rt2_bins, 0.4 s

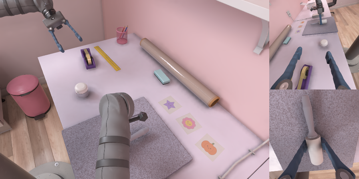R 356 -377 37, 0 0 -100, -38 -92 0, 47. L 579 107 196, -14 -82 -56, -86 38 -35, 92. Camera 152 -559 652, 58 36 -73, 57 -82 5

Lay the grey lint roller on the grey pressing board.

0 128 128 128 128 128 128 87 128 128 128 128 128 128 66
